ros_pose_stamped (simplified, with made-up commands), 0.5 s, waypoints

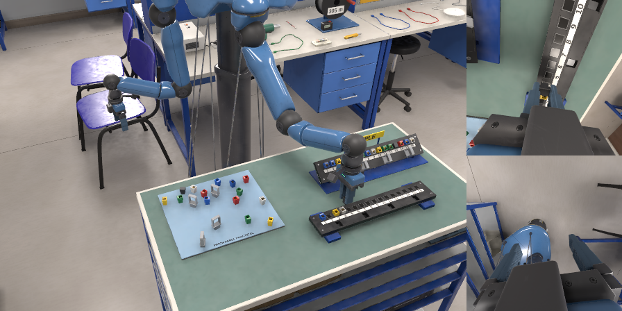R 271 -400 -7, 0 0 -100, -42 -91 0, 94. L 292 738 91, 2 3 -100, 53 85 4, 20. Base. Camera 1400 1024 1148, -65 -44 -62, -55 84 -3
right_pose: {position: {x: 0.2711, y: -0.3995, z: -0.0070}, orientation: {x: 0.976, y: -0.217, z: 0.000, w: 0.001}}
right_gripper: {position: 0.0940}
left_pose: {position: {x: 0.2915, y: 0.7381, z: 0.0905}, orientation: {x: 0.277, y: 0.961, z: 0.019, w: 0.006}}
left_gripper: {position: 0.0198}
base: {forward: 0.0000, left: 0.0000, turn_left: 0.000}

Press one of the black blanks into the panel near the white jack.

right_pose: {position: {x: 0.2710, y: -0.3997, z: -0.0071}, orientation: {x: 0.976, y: -0.217, z: 0.000, w: 0.001}}
left_pose: {position: {x: 0.2643, y: 0.7690, z: 0.0722}, orientation: {x: 0.299, y: 0.954, z: 0.000, w: 0.001}}
left_gripper: {position: 0.0000}
